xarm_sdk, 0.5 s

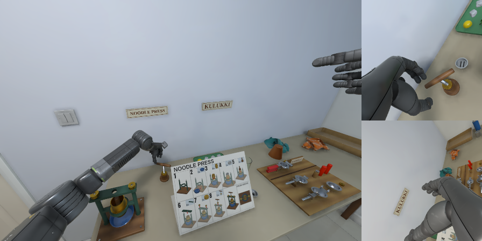R 355 -300 694, 87 45 -21, 42 -89 -15, 96, tips 15 -12 123, 21 106 124, 4 106 125, -13 107 122, -28 104 102. L 649 151 196, -1 1 -100, -98 21 1, 39, tips 15 -20 124, 24 -73 125, 6 -74 125, -10 -40 66, -22 -39 59. Base. Camera 86 0 694, 91 2 -40, 2 -100 0
right.set_servo_cartesian([354.8, -300.4, 694.1, -144.4, -74.8, -9.2])
right.set_gripper_position(850)
right.move_thumb(14.9, -12.1, 123.1)
right.move_index(21.1, 105.7, 124.2)
right.move_middle(3.9, 106.3, 125.3)
right.move_ring(-12.6, 106.7, 121.6)
right.move_little(-28.1, 104.4, 102.2)
left.set_servo_cartesian([648.8, 150.9, 195.6, 179.3, 0.2, -101.9])
left.set_gripper_position(343)
left.move_thumb(15.2, -19.8, 124.5)
left.move_index(23.7, -73.4, 125.0)
left.move_middle(6.3, -73.7, 125.1)
left.move_ring(-10.1, -40.2, 65.9)
left.move_little(-21.5, -39.1, 59.2)
base.move(0.0, 0.0, 0.0)

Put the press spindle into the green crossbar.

right.set_servo_cartesian([354.8, -300.8, 694.1, -144.5, -74.9, -9.0])
right.move_thumb(14.9, -12.0, 123.1)
left.set_servo_cartesian([677.9, 117.8, 186.4, 179.9, -0.2, -102.9])
left.set_gripper_position(342)
left.move_thumb(15.8, -20.2, 124.4)
left.move_middle(6.1, -73.7, 125.1)
left.move_little(-21.0, -38.9, 58.6)
base.move(0.0, 0.2, 0.0)
